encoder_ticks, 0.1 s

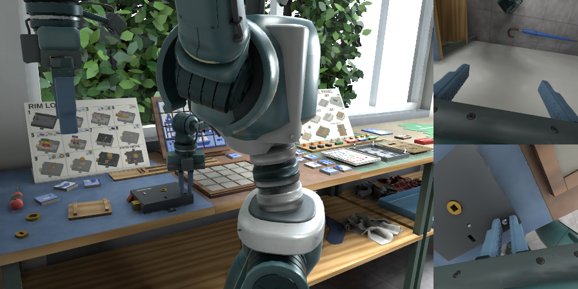R joints 18 62 -54 136 -132 89 127, 254 -231 43, 0 0 -100, -89 -45 0, 14. L joints 18 128 4 137 133 -79 78, 251 300 359, -1 -1 -100, -64 76 0, 110. Torso joints 446. Base. Camera -84 737 452, 24 -94 -25, -97 -25 2
2248,2750,1436,3593,545,3057,3494,14,2249,3507,2092,3607,3561,1147,2934,110,446,0,0,2048

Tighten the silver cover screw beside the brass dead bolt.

2291,2762,1388,3591,547,3039,3197,14,2248,3508,2093,3607,3561,1147,2934,110,446,0,0,2048
